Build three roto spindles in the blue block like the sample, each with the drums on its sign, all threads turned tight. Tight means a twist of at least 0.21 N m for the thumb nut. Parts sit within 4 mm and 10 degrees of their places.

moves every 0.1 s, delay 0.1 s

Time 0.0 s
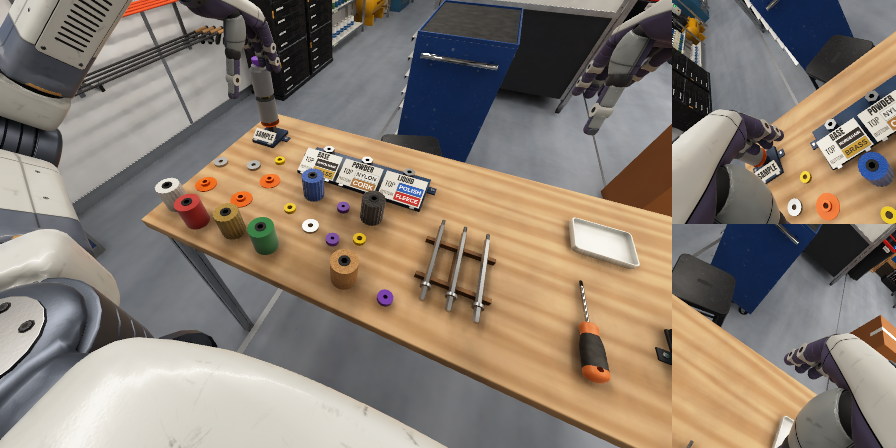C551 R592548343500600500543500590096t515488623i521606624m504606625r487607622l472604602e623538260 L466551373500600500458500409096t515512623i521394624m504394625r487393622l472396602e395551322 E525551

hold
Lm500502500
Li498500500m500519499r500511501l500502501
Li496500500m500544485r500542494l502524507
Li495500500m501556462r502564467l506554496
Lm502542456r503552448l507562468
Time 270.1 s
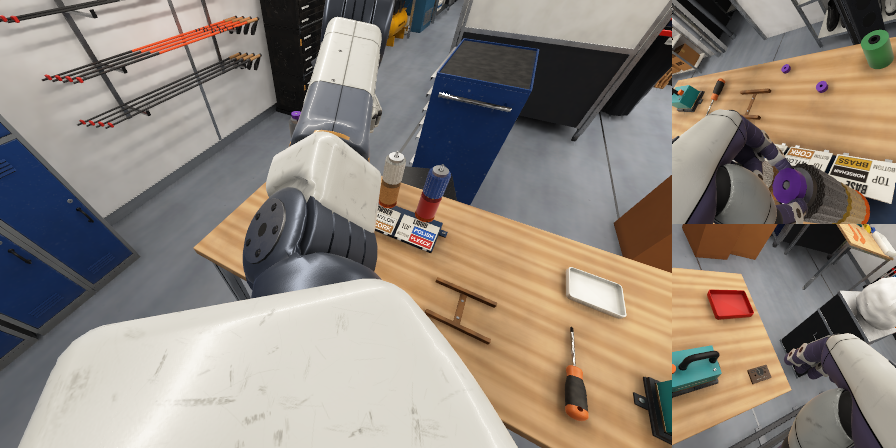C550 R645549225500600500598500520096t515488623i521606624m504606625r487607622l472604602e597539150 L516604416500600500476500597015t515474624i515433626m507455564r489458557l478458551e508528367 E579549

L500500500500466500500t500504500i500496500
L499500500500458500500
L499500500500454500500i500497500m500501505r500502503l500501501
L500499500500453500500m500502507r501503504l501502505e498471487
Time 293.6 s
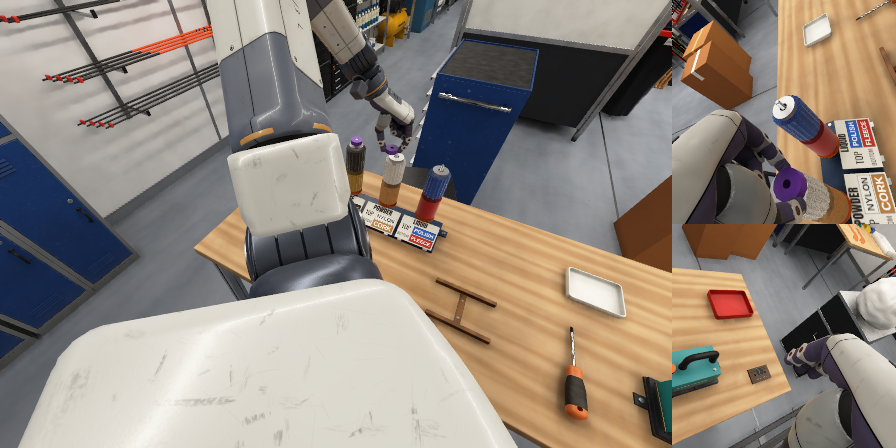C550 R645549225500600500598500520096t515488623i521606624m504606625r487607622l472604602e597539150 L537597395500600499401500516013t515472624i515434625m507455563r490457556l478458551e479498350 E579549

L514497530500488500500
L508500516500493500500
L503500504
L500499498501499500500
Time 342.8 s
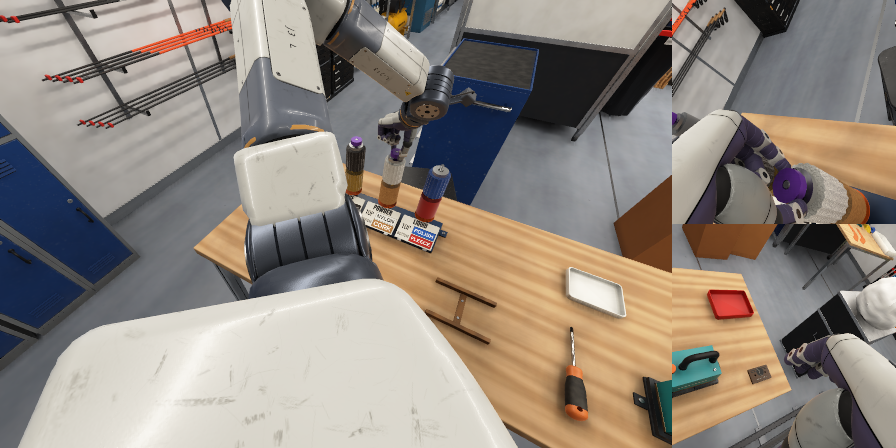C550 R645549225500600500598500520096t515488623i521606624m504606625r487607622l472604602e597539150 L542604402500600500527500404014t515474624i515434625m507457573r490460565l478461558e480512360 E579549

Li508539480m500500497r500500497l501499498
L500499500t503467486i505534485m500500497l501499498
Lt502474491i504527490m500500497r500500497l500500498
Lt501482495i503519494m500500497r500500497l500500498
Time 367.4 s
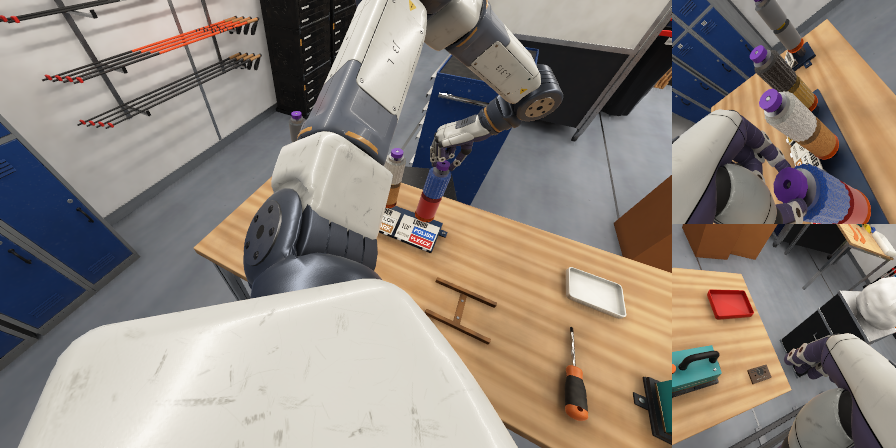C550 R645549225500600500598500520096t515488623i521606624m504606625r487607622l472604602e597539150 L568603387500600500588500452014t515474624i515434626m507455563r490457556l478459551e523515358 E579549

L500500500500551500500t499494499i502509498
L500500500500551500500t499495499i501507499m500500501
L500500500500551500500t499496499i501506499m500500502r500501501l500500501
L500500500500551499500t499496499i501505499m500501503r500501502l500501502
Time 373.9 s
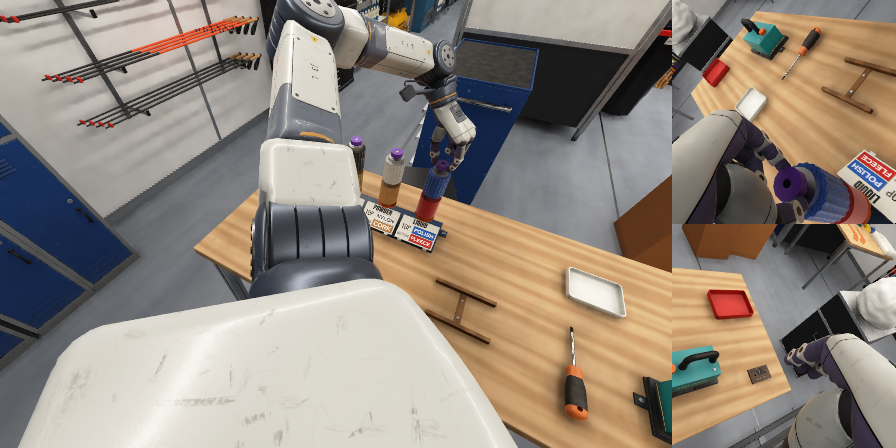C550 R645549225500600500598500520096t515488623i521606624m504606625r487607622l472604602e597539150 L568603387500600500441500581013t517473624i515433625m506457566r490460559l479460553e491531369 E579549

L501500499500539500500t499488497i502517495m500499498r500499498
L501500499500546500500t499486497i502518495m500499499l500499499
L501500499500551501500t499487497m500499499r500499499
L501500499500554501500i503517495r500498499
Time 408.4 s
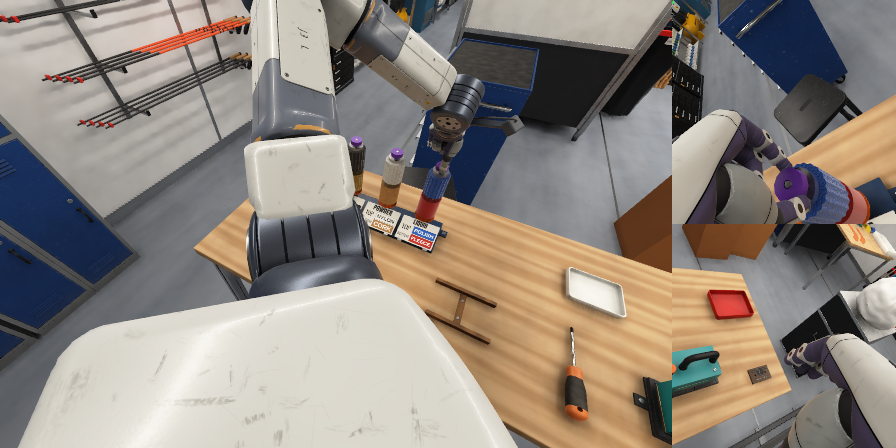C550 R645549225500600500598500520096t515488623i521606624m504606625r487607622l472604602e597539150 L569604387500600500458500409014t520474624i516433626m507455563r490457556l478458551e486513361 E579549

Lt498503500i500496500
hold
Lt499502500i500499500m500500501r500500501l500500501
Lt498501500i500501500m500501505r500501502l500501504
L499501500m500500506r500502506l500501503
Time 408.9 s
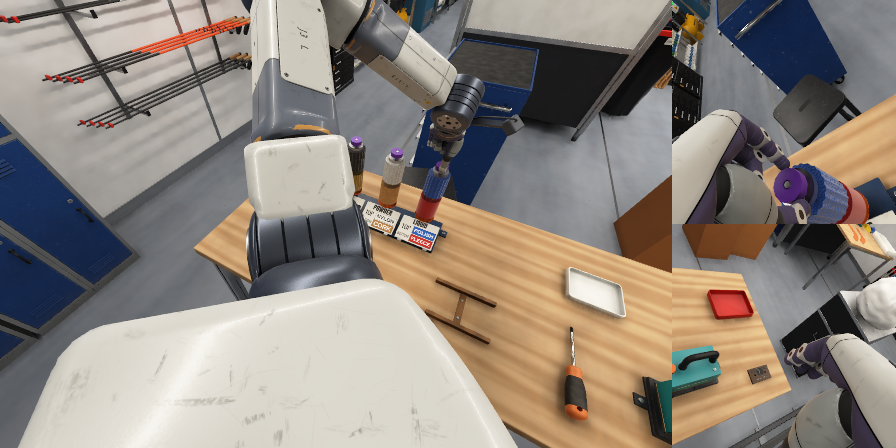C550 R645549225500600500598500520096t515488623i521606624m504606625r487607622l472604602e597539150 L569604387500600500458500409020t518477624i515429626m507455563r490457556l478458551e486513361 E579549

L499501500t498500500m500500506r500501504l501502505
L500501500m500500506l500501503
Lm500500502r500500502l500500503
Lm499500502l500500502
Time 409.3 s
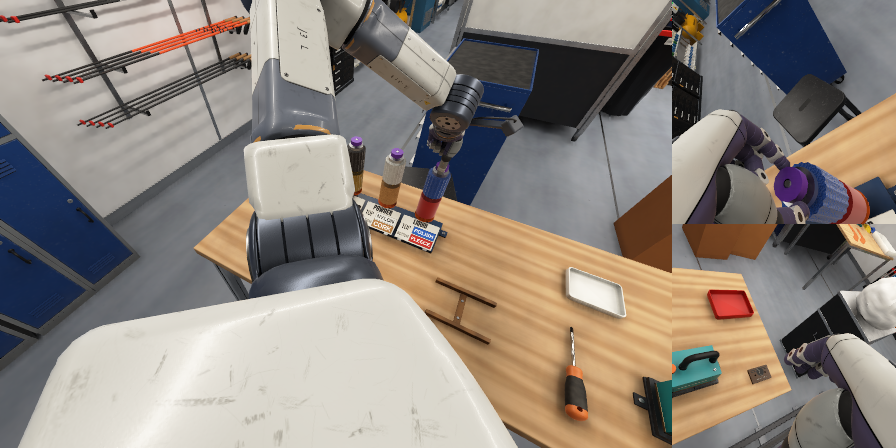C550 R645549225500600500598500520096t515488623i521606624m504606625r487607622l472604602e597539150 L568604387500600500458500409020t516477624i515430626m507456570r490459561l479460556e486513361 E579549

Lm499500502r500500502
Lt500496500i500504500m500500503r500501504l501501502
Lm500500502
Lt500499500i500502499
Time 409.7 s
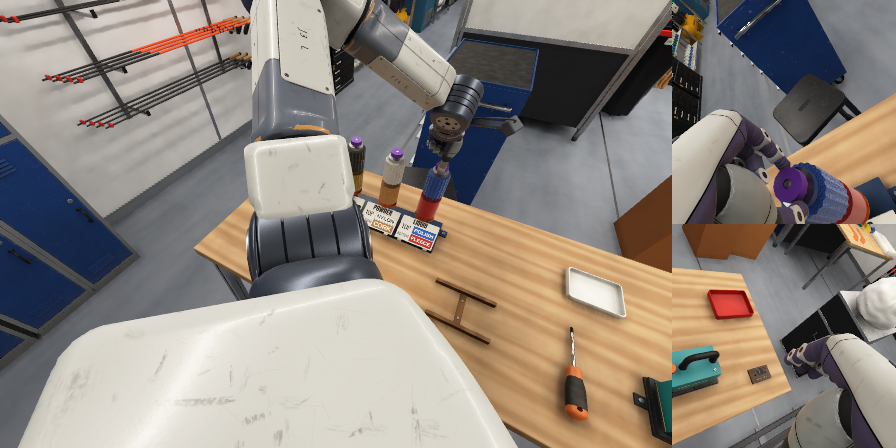C550 R645549225500600500598500520096t515488623i521606624m504606625r487607622l472604602e597539150 L568604387500600500458500409017t515476624i515431626m506456574r490460565l479461559e486513361 E579549

Lt501488497i502514496m500500499r500500499l500500499
Lt502476492i504525491m500500497r500500497l500500497
Lt503468488i505531487l501500497
L500499500i505531487m500500497r500500497
L500499500500498500500m500500497r500500497l501499498
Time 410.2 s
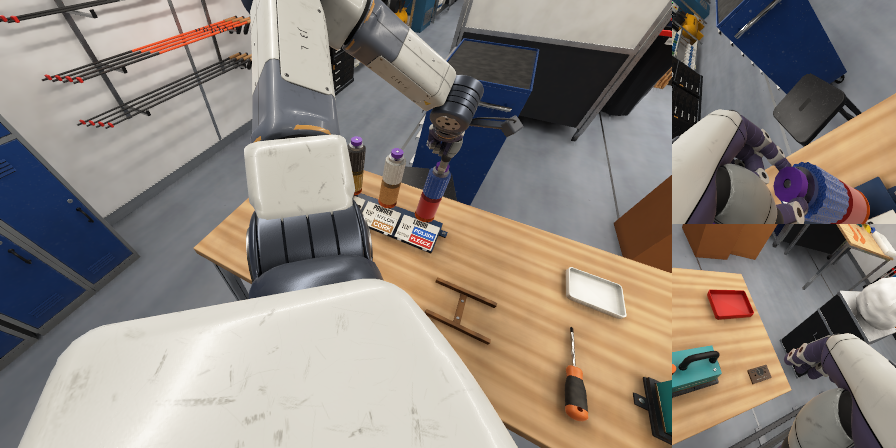C550 R645549225500600500598500520096t515488623i521606624m504606625r487607622l472604602e597539150 L568604387500600500458500409013t517473624i516434625m506456571r490460563l479461557e486513361 E579549

L501499500500495500500t501471489i504529488m500500497l500500498
L501499500500491500500t501473491i504527490m500500497r500500497l500500498
L501499500500489500500t501476492i503524491m500500497r500500497l500500498
L501499500500489500500t501479494i501521493m500500497l500499498
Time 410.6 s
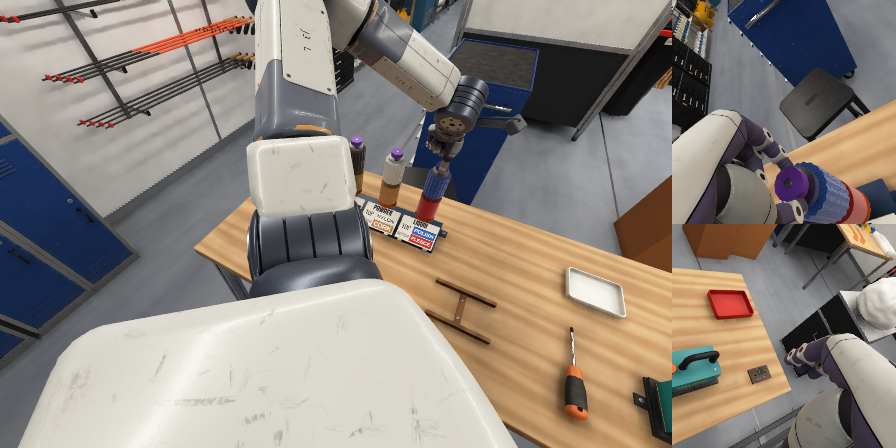C550 R645549225500600500598500520096t515488623i521606624m504606625r487607622l472604602e597539150 L568604387500600500467500406014t516473624i519434625m506456568r491460560l479461554e487514362 E579549

L501499500500492500500t502482495i500518494m500500497r500499498l500499498
Lt503484496i500516495m500500497r499499498
Lt504486496i500514496m500499498l500499499
Li500513496m500499498r499499499l500499499
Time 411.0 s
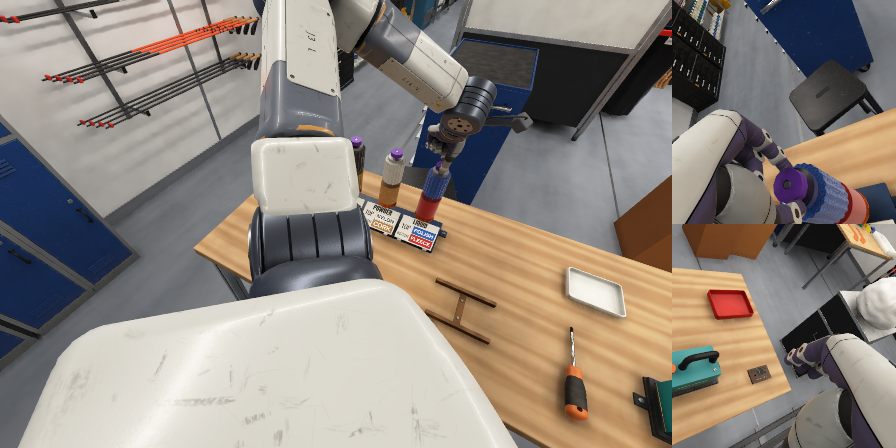C550 R645549225500600500598500520096t515488623i521606624m504606625r487607622l472604602e597539150 L568604387500600500476500403014t514474624i516434625m506456564r490459557l479460552e489515363 E579549

Lt504484496i502514496
Lt503483495i502516495r500498499l500499499
L500499499t503480495i503518495
L500498499t502480494i503518494
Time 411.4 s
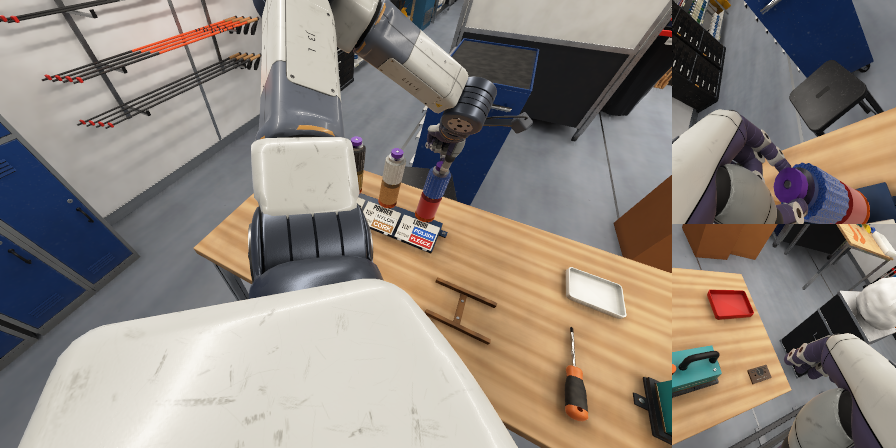C550 R645549225500600500598500520096t515488623i521606624m504606625r487607622l472604602e597539150 L568604387500600500476500403015t516474624i515434625m506455562r490458556l478458551e489515362 E579549

Lt502479494i503519494
Lt502481494
hold
Lt502483495i503517495
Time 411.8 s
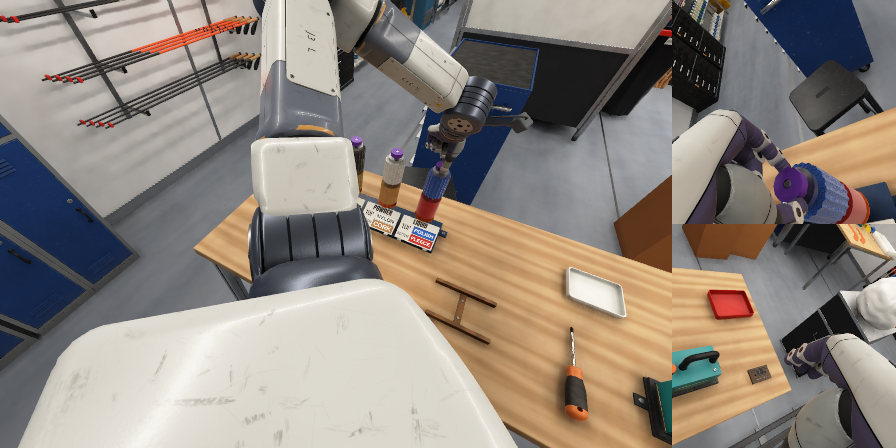C550 R645549225500600500598500520096t515488623i521606624m504606625r487607622l472604602e597539150 L568604387500600500476500403014t516474624i515434625m506455562r490457556l478458551e489515362 E579549

Lt501487497i502513497
L500499500500499500500t501496499i501505499
L500499500500498500500t500501500i500499500
L500499500500498500500t500503500i500497500
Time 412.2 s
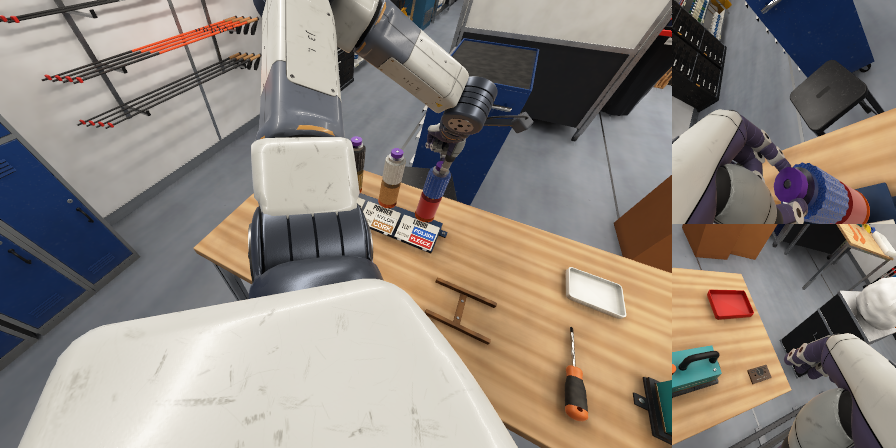C550 R645549225500600500598500520096t515488623i521606624m504606625r487607622l472604602e597539150 L568604387500600500476500403016t516475624i515433625m506455562r490457556l478458551e489515362 E579549

L500498499500498500500t500504500i500495500
L500495499t500517500i500483500m500501505r500501502l500502504
L500491500t500527500i500474500m500501506r500502506l500501503
L500481500t500522500m500499507r500501505l501502506
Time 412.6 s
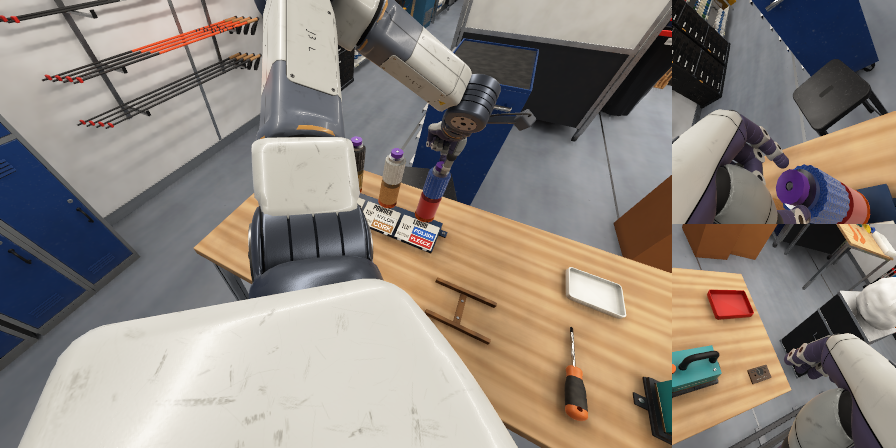C550 R645549225500600500598500520096t515488623i521606624m504606625r487607622l472604602e597539150 L569603387500600500479500402025t516480624i515426626m506455563r490458557l478459551e490514362 E579549

L500471500m500500506r500501503l501500503
L500465500m500500505r500500502l500500503
L500462500m500501504r500500502l500500502
L500465500r500500502
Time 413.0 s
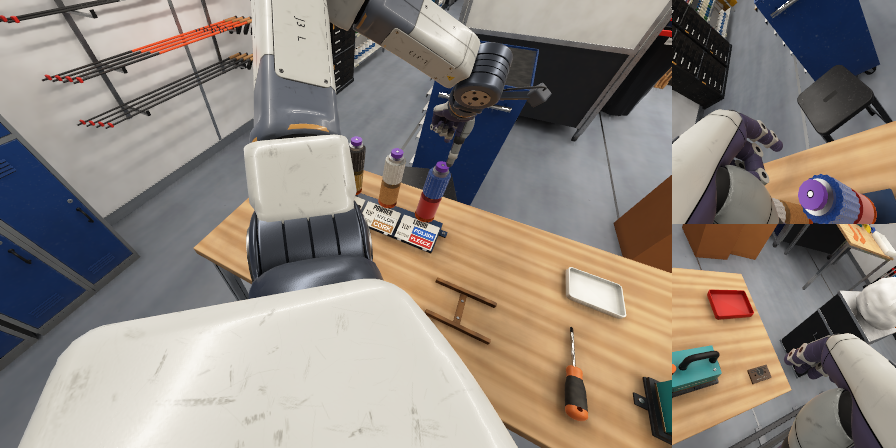C550 R645549225500600500598500520096t515488623i521606624m504606625r487607622l472604602e597539150 L569590387500600500479500402057t515502624i515404626m506456572r490459562l478460557e487509359 E579549

L500472500r500500502
L500482500r500500502l500500501
L500490500r500500502
L500495500
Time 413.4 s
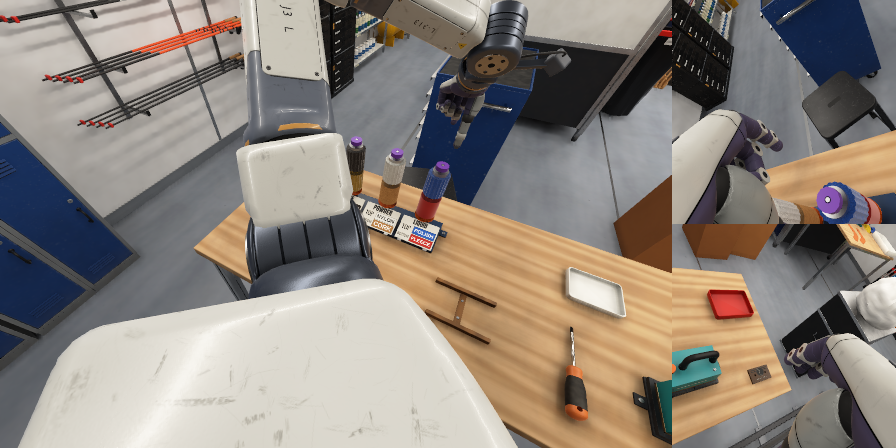C550 R645549225500600500598500520096t515488623i521606624m504606625r487607622l472604602e597539150 L569579387500600500479500402057t515503624i515404626m506456574r490459565l478460558e484504356 E579549

hold
Ll501501501
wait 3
L500501500
hold
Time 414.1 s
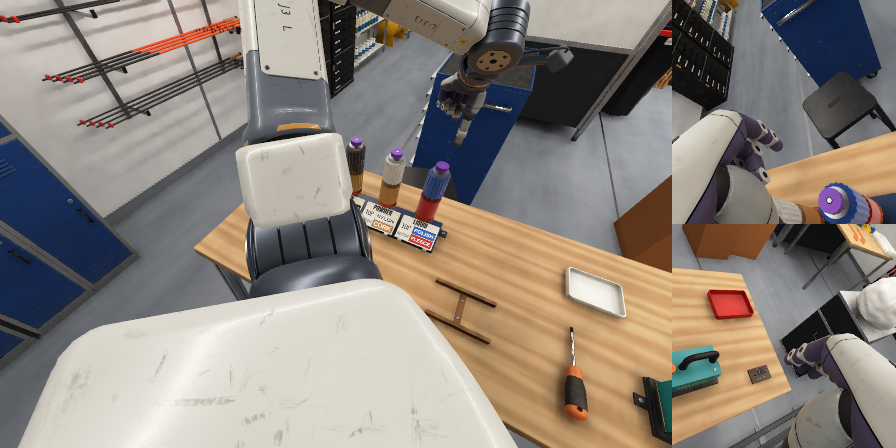C550 R645549225500600500598500520096t515488623i521606624m504606625r487607622l472604602e597539150 L569579387500600500479500402057t515503624i515404626m506456574r490459566l479461560e484504355 E579549

L500501500
hold
hold
hold
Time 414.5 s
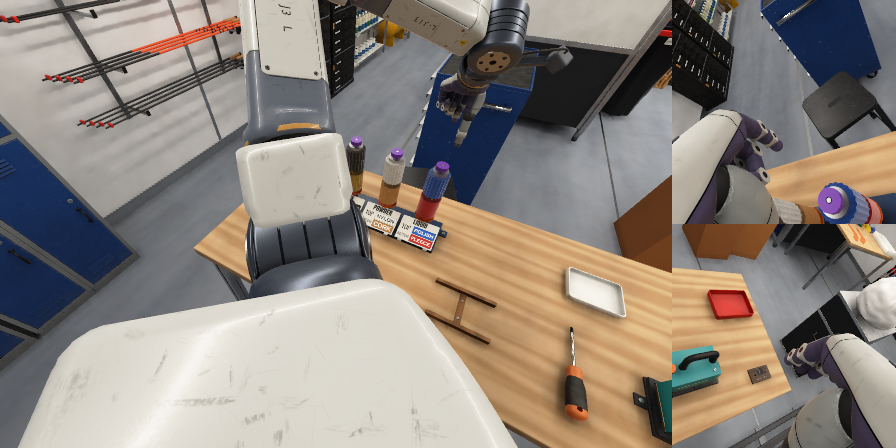C550 R645549225500600500598500520096t515488623i521606624m504606625r487607622l472604602e597539150 L569579387500600500479500402057t515503624i515404626m506456574r490459566l479461560e484504356 E579549

hold
hold
hold
hold
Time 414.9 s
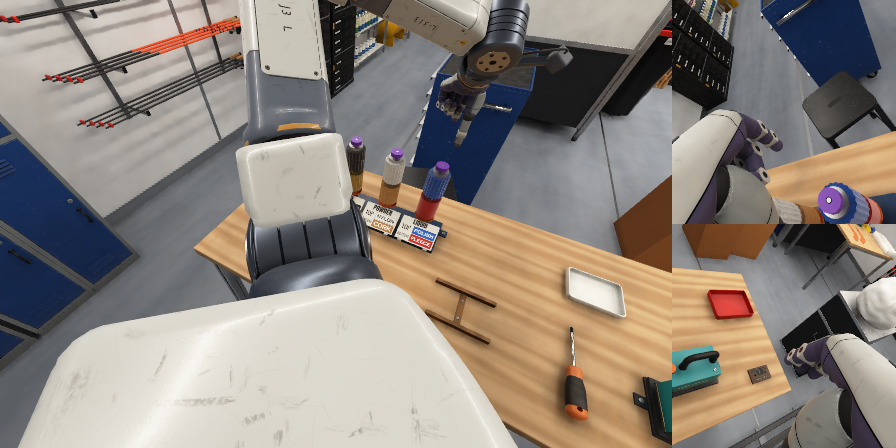C550 R645549225500600500598500520096t515488623i521606624m504606625r487607622l472604602e597539150 L569579387500600500479500402057t515503624i515404626m506456574r490459566l479461560e484504356 E579549

done
